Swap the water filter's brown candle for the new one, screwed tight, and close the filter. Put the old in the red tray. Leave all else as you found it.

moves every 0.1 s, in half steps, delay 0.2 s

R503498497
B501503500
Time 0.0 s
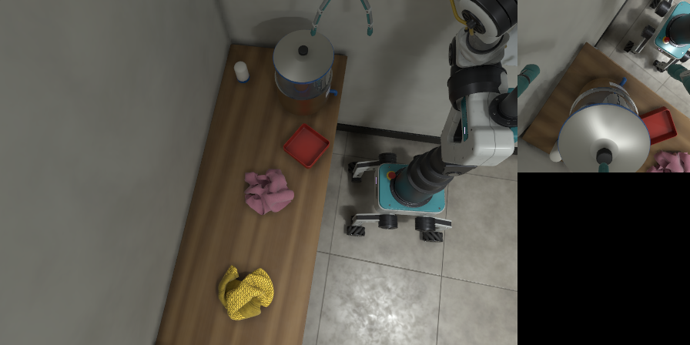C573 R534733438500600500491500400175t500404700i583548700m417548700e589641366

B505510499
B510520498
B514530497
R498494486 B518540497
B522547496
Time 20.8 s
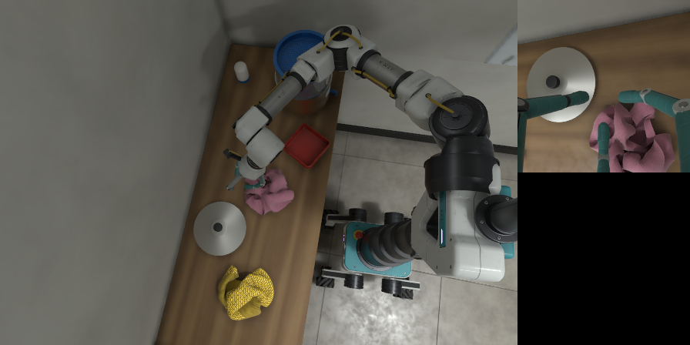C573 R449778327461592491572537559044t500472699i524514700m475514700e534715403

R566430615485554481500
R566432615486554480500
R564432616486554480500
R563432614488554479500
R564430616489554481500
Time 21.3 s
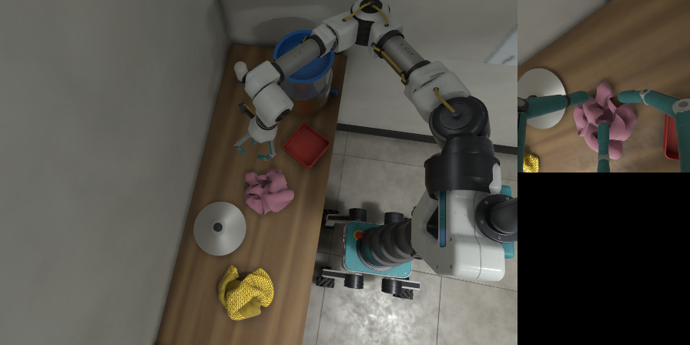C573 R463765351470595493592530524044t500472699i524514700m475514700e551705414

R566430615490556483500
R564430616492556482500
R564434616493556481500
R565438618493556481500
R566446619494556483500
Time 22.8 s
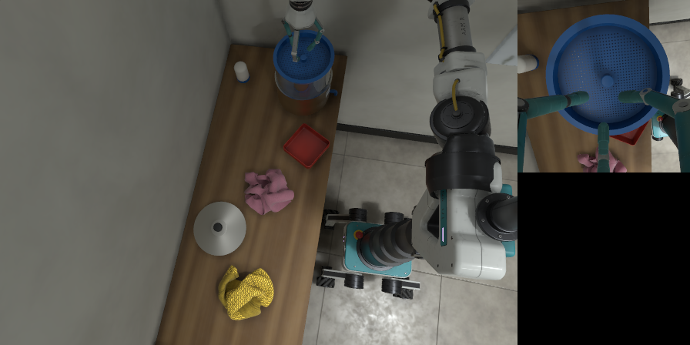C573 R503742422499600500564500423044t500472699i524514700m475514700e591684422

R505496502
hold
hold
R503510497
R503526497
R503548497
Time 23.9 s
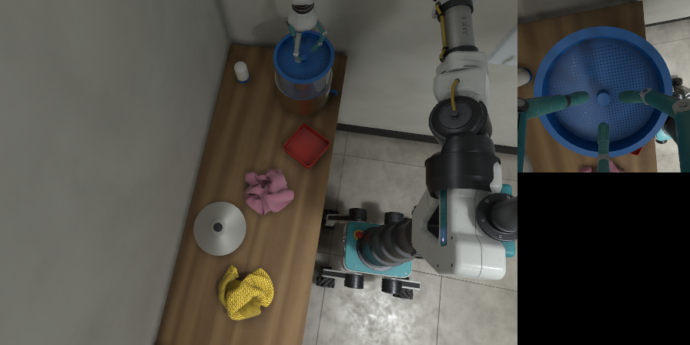C573 R504752424501600500562500422044t500472699i524514700m475514700e593684422

R503524497
hold
hold
hold
hold
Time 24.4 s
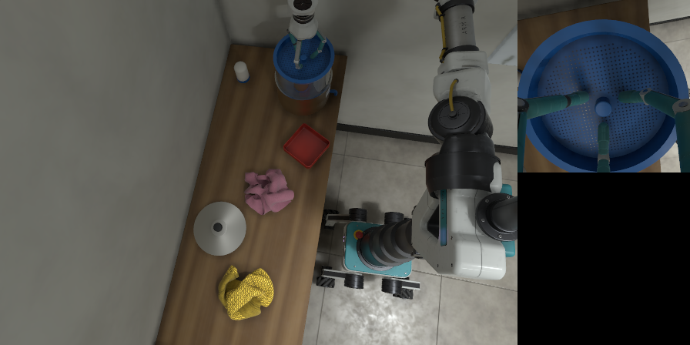C573 R504759423500600500562500422044t500472699i524514700m475514700e594684422

Rt500504501i495497500m505497500
hold
Rt500505500m505497500
Rt500506500i495497500m505497500
Rt500506500m505497500
Rt500505500i495497500m505497500
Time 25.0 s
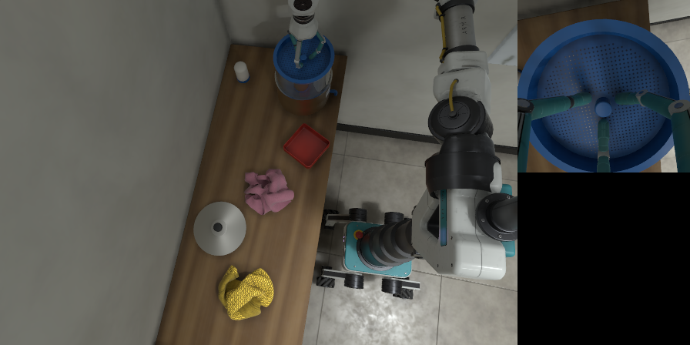C573 R504759423500600500562500422033t500477700i519511700m481511700e594684422

Rt500506500i495497500m505497500
Rt500506500i495497500m505497500
Rt500501500i495497500m505497500
Rt500508497i491494496m510495496
Rt500515493i481489491m519489491
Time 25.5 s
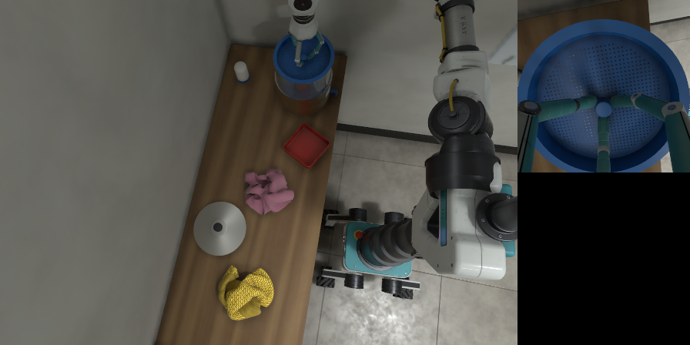C573 R504759424500600500562500422019t500484700i513508700m487507701e594684422

Rt500522491i474485487m527485487
R501486497
R501466497m525485488
R494440492
R479416479500498500500t500519493m525484488
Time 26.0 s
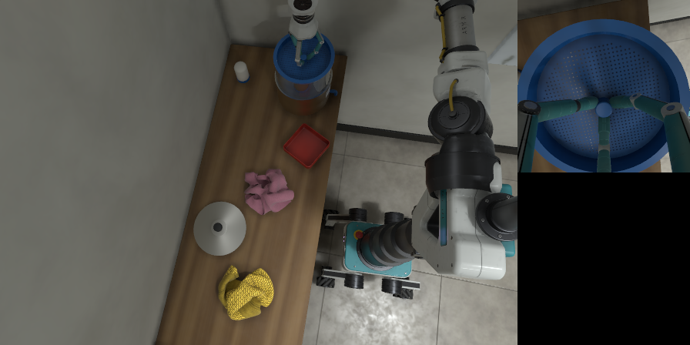C573 R504758424500600500562500422015t500486698i512508699m488507699e594684422

R455418459500492500500
R424444436500488500500e409536502
R403474419502484499500e386542497
R390492409502482499500
R388500404502482499500
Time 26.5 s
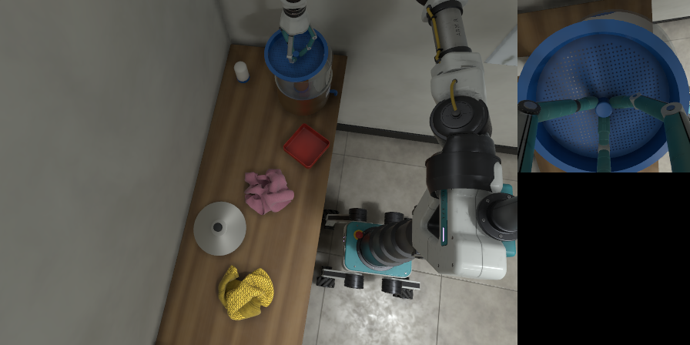C573 R494746416500600500566500425015t500486699i512508699m488507699e581689422

R388502404500482500500
R388508404500480500500
R389518408501480502500
R398542412501480502500
R411570426501480502500
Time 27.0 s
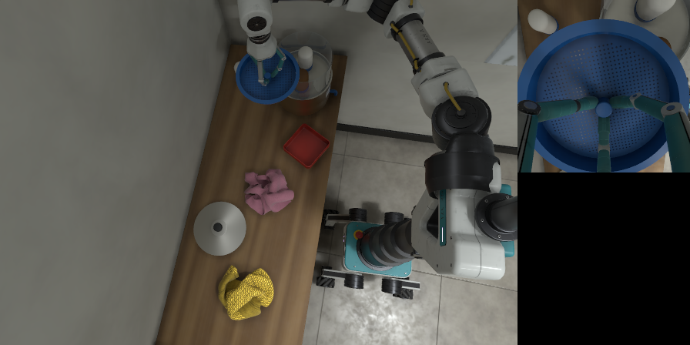C573 R470748397500600500576500435015t500486699i512508699m488507699e554696417

R431598441501478502500
R449620455501480502500
R463632467501480502500
R470638472501482502500
R472640473501482502500
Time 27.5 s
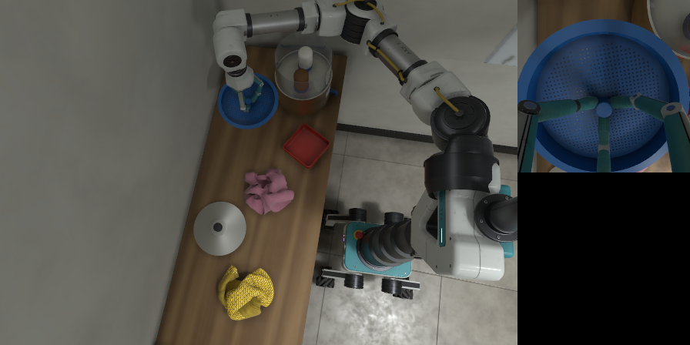C573 R456767386500600501584500446015t500486699i512508699m488507699e541705409

R473640475501482502500
R475640474501482502500
R476640476501482502500
R479628479501484502500
R486612484
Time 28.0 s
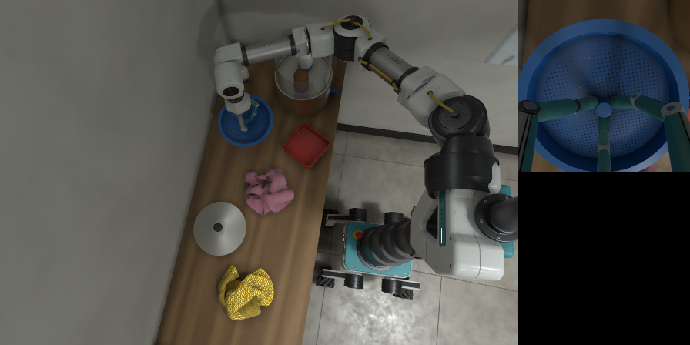C573 R449796382500600501590500457015t500486699i512508699m488507699e536716403

R494588492i475484487m525483487
R500564496
R503542497
hold
hold
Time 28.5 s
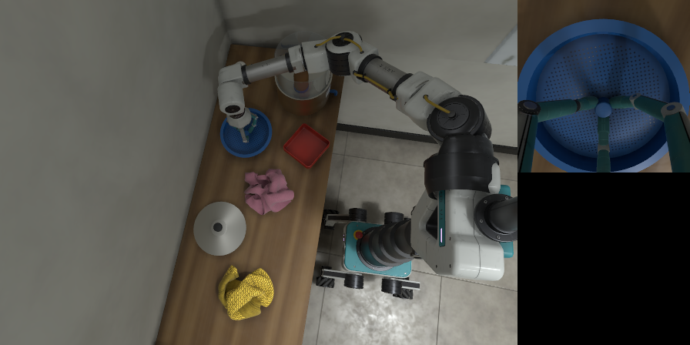C573 R448815380500600501592500461015t500485699i512507699m488507699e533723399

hold
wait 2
R501498497t500510497i487492495m513492495
R502498499500502500500t500501500i500500501m500500501
Rt500499500i501500500m499500500
R501494497500504500500t500499500i501501500m499501500
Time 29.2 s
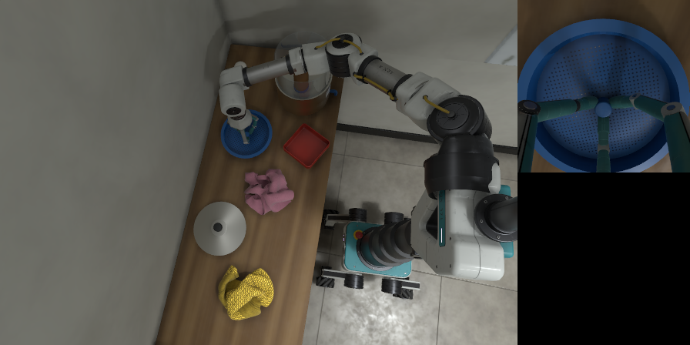C573 R448816380500600501592501461016t500485699i512507699m488507699e533724398

R501478497500502500500t500498499i501501499m499501499
R504456498t500498499i502501499m498501499
R507424501500506500500t500491500i508504500m491505500
R511396506500514500500t500486501i512507500m487507500
R518376511500528500500t500482501i516509500m485509500
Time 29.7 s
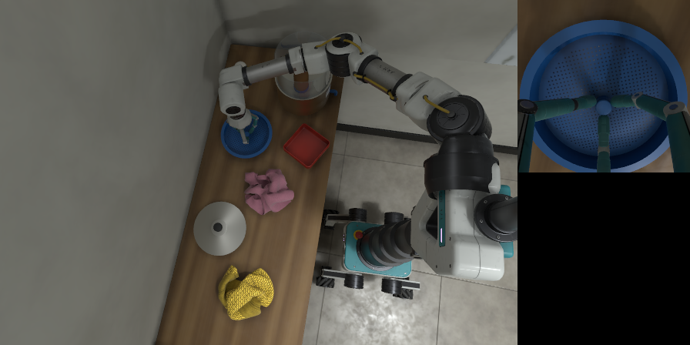C573 R448812380500600501592500460023t500481698i515509699m485509699e534722400

R527368516500540500500t500482501i516509500m485509500
R532364521500550500500t500483500i516509500m485509500
R534364522499554498500t500483500i515509500m484509500
R534362522499556498500t500483500i515509500m484509500
R534362522499556498500t500483500i515509500m484509500
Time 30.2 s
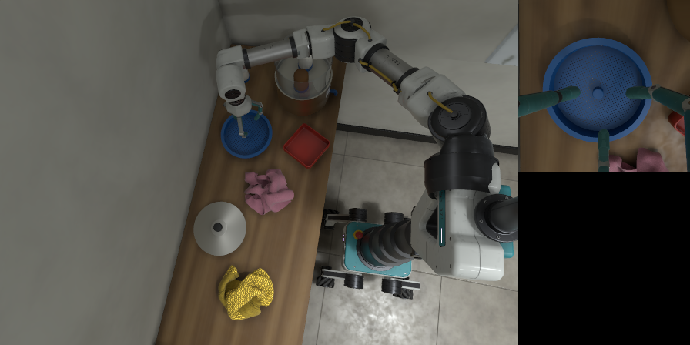C573 R452788383499600501580501440077t500454700i538522699m462522700e539712407

R535362524500556500500t500483500i516509500m485509500
R538364526500556500500t500483500i516509500m485509500
R551378534499558498500t500483500i515508500m485509500
R566396547499560498500t500491500
R584424563499560498500
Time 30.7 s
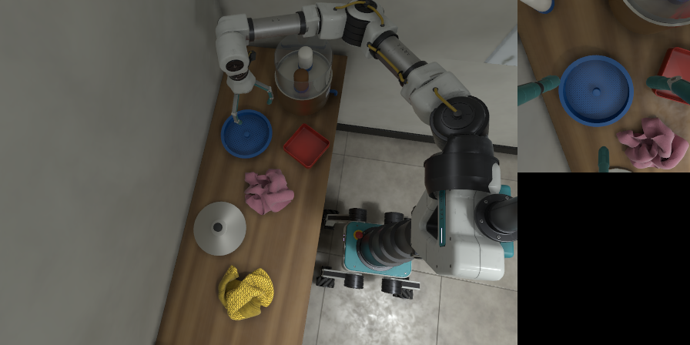C573 R459761388499600501550501414135t500425700i563537700m437536700e545703412

R600450573500558500500
R607472581500558500500
R610482582500556500500
R613486583499556498500
R613488583499556498500
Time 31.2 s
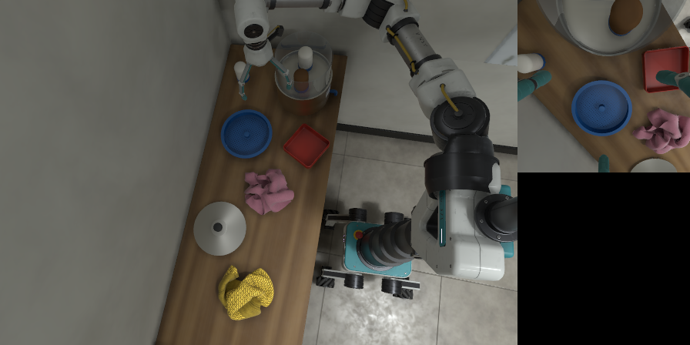C573 R476749402499600500511501401149t500419700i570540700m429541700e564696419

R607488581499554498500
R602490574500552500500
R583492561500542500500
R565492545500532500500
R538494526
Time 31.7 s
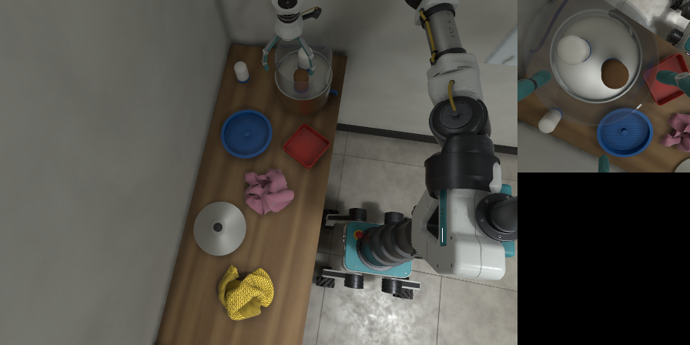C573 R498747419499600500473500404149t500419700i570540700m429541700e588686422

R518496511499510498500
hold
hold
hold
R504512498
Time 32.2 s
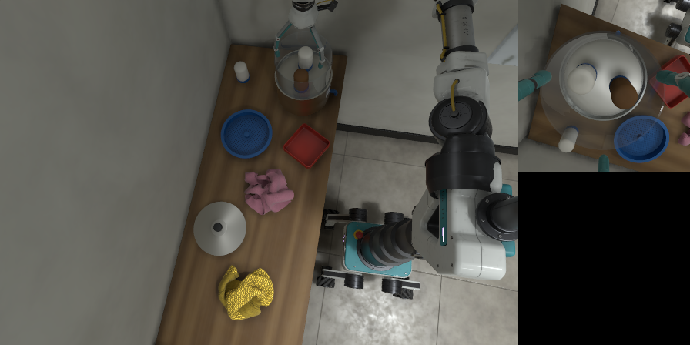C573 R504747423500600500463500407149t500419700i570540700m429541700e593684422

R504530498
R502552499
R501562497
R501560497
R503546497
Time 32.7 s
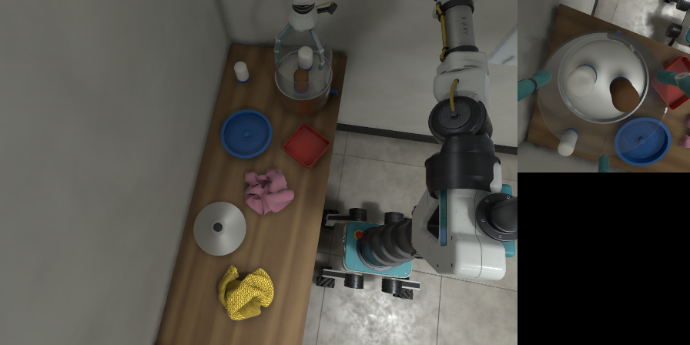C573 R504752424500600500463500407149t500419700i570540700m429541700e593684422

R504528498
hold
hold
R501500497
hold
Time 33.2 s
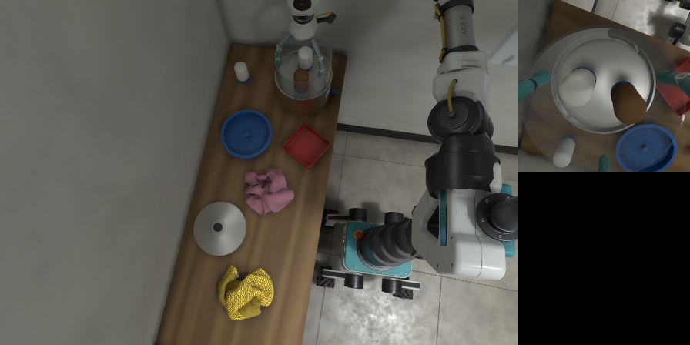C573 R504760424500600500463500407149t500419700i570540700m429541700e593684422

hold
Rt500493500i506503500m495503500
Rt500488500i511506500m490506500
Rt500486500i512507500m488507500
Ri510506499
Rt500488497i511507497m490506497
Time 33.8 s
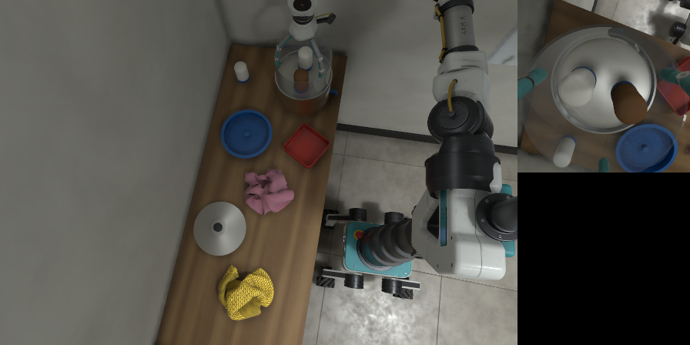C573 R504760424500600500463500407161t500413701i575542702m424544701e593684422

Rt500487496i513509496m489507496
R504490498t500486495i515510495m488508495
R504472498t500484495i516511494m486509495
R503442497503500501500t500482494i518512492m485510494
R500406496t500481493i520513491m484511493
R499380494t500480492i521515490m482513491
R493366490500498500500t500479491i523516488m481514490
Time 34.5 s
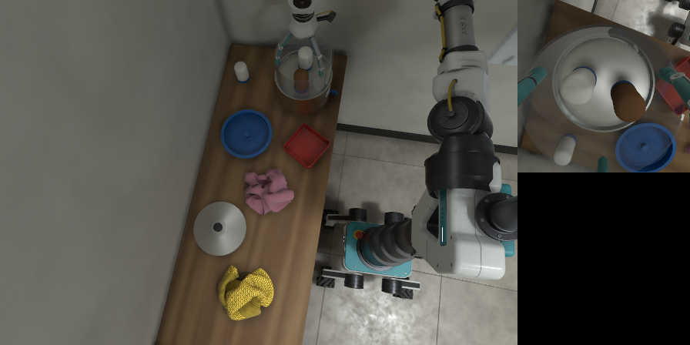C573 R504755424500600500463500407162t500411703i575542704m424542703e594684422

R476380476500494500500t500478491i524518488m479516490
R444414451500488500500t500477491i526519487m478517489e416530503
R419450429500484500500t500476490i528521486m477518488e394536498
R400476416500480500500t500475489i529522484m475519487e377536490
R393492410502478499500t500474489i531523483m474520486
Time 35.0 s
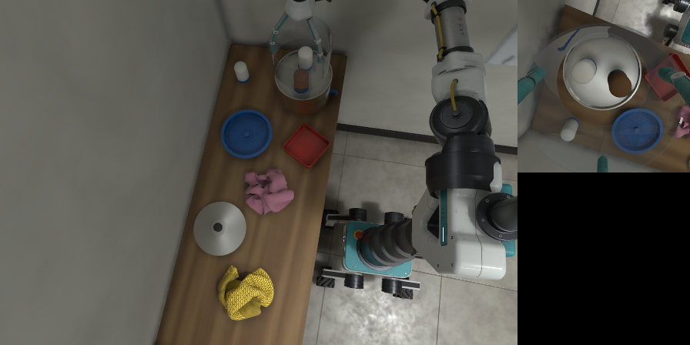C573 R499734420500600500466500406162t500410702i575541703m424542703e581688422

R392500409502478499500i532524482m472521485
R395514410500478500500t500473489i534525481m471522484e384516472
R396532413500476500500t500472489i535526480m470523483e398512470
R406554420501476502500i537526478m468524482e413518469
R416574428501476502500t500471488i539527477m467524481
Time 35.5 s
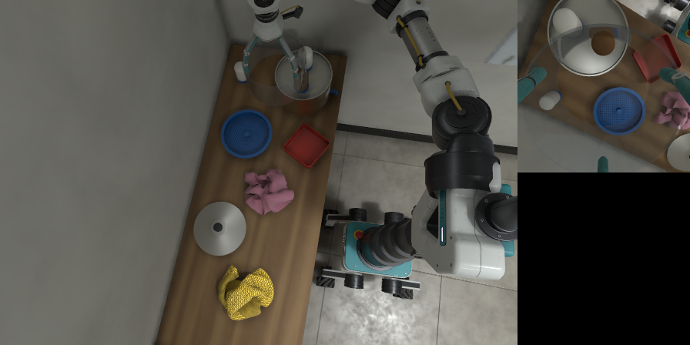C573 R477734403501600500481500402162t500412702i575543703m424543702e556693417

R427592437501478502500i540527476m466524480
R434604442501478502500i541528476m464525479
R438610447501478502500m463525479
R439612449501478502500i542527476m462525478
R442612450500478500500m460525477
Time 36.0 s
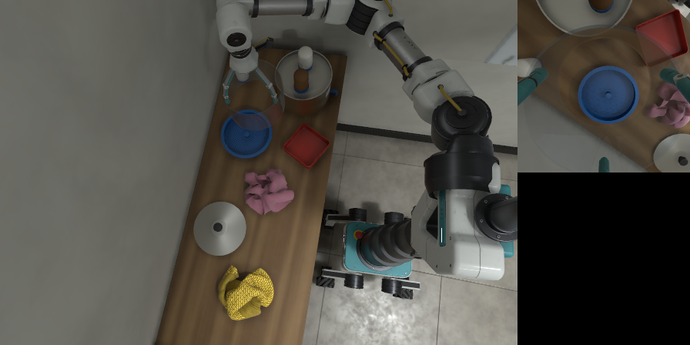C573 R460752390501600501497501400162t500414703i575544702m424545702e542700411

R445608453501480502500m460525476
R456596461499484503500i542525475
R473578475m460525476
R489554485i543524475
Rm460525476
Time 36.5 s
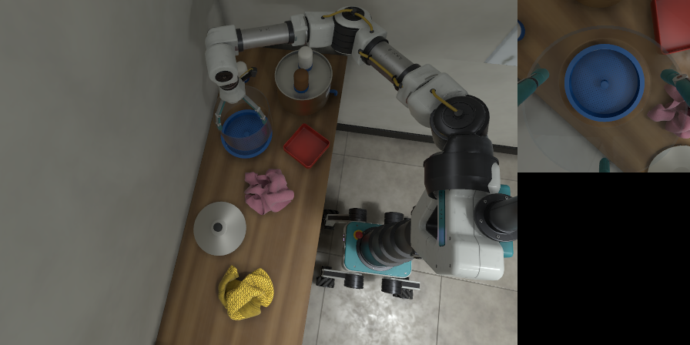C573 R448774381500600500511500401162t500415703i574546703m423545702e534709405

hold
Ri544523475
hold
R502496499
R502498499i544523475m459525476
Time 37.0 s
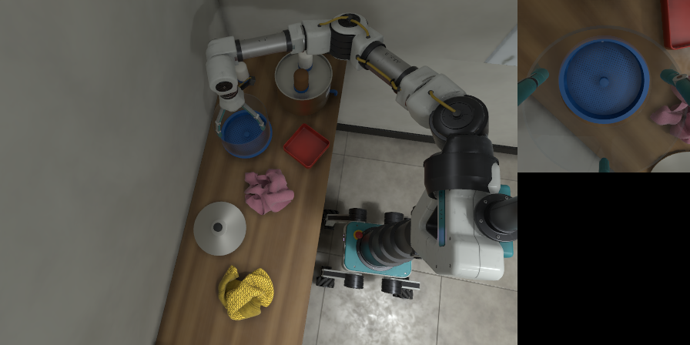C573 R447780380500600500512500401162t500414703i575545703m423545702e534710404

R504506498
R505514497i544522475
R505520497
R504520498i544522475m459524475
R504514498
Ri545522475
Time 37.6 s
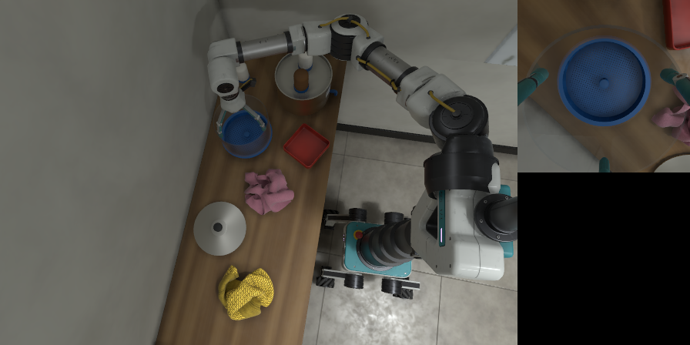C573 R448783380500600500512500401162t500414703i575545703m424545702e534712404

hold
Rm458524476
hold
hold
Rm457524476
hold
Ri544522475m457523476
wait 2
Rt500492495i513506493m487507493
R504494498500502500500t500502497i501500496m500500496
Rt500505498i497498497m503498497
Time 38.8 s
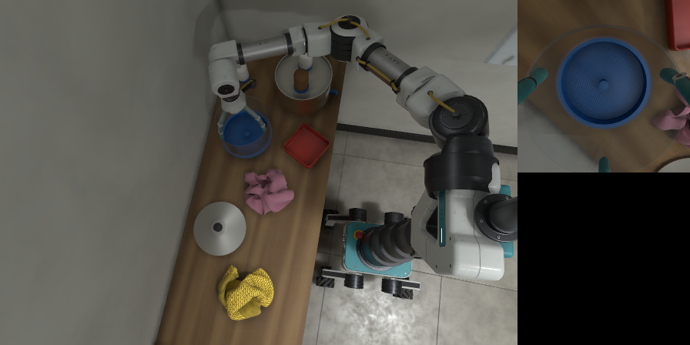C573 R448784380500600500512500401162t500413702i575544703m424544702e534712404

R503492497500504500500t500510500i493496499m507496499
R503478497500502500500t500512500i489494500m511494500
R504458498t500511500i489494500m511494500
R519432509502510499500t500511500i490494500m510494500
R538414520502522499500t500511500i489494500m510494500
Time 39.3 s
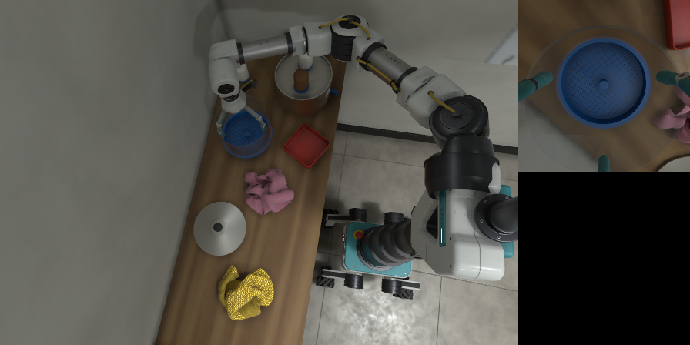C573 R448783380500600500510500401139t500425700i566538699m433539700e534711404

R566414538500540500500t500511500i489494500m510494500
R590422551500558500500t500511500i489494500m510494500
R605436562500568500500t500511500i489494500m510494500
R611442564500574500500t500511500i490494500m510494500
R614446566499576498500t500512500i490494500m510494500
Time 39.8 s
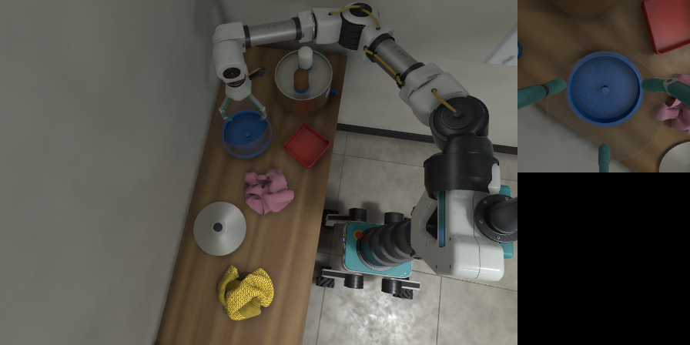C573 R459768387500600501487501401103t500443700i549529699m449530699e546705412

R616452566499576498500t500512500i490494500m510494500
R617458567499576498500t500505500i496497500m510494500
R617466567500576500500t500505500i496497500m504497500
R616472566500574500500t500501500i500499500m501500500
R610476562499570498500t500515497i482490497m515491497
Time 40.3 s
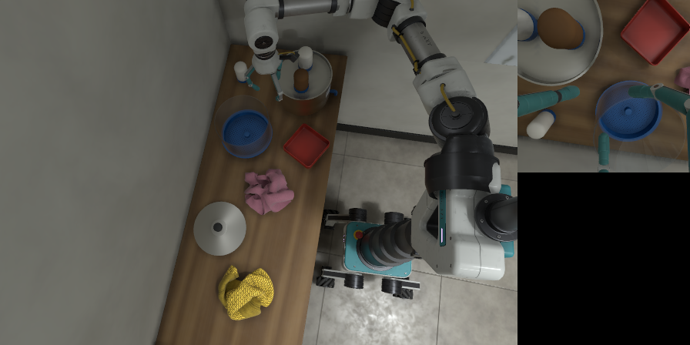C573 R481758401499600501439500421070t500458700i536521699m465520699e570696421

R591482551499558498500t500502500i498499500m502499500
R568486537499544498500t500509498i489494498m512493498
R541492523499526498500t500493501i508505501m493504501
R520494511i505503501m495503501
R510496502500504500500
